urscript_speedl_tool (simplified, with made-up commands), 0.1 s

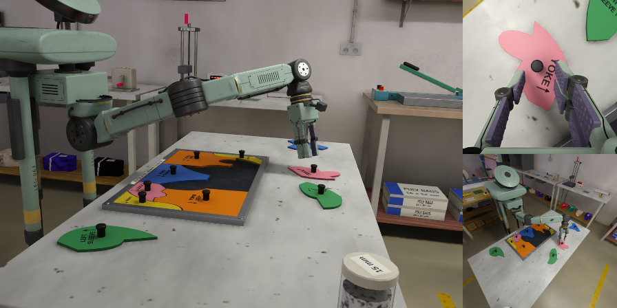R 252 317 1226, 21 95 -25, -75 -1 -66, 39. Base. Camera 387, 1 26 96, 100 -4 0

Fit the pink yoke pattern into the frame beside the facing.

speedl(in_tool([0.009, -0.006, 0.019, 0.00, 0.00, 0.00]), a=5)
rq_move(171)
set_base([0.000, 0.000, 0.00])
